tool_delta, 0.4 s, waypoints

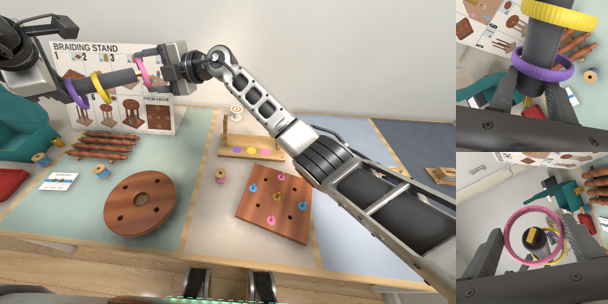R -209 198 435, -95 20 25, 14 96 -23, 71. L -365 192 340, -31 80 51, 41 60 -69, 33. Base. Head 3 50. Camera 454, 0 76 64, 100 0 0

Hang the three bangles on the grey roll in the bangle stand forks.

R465505534500500500496 L500500500500500500467 B500500500
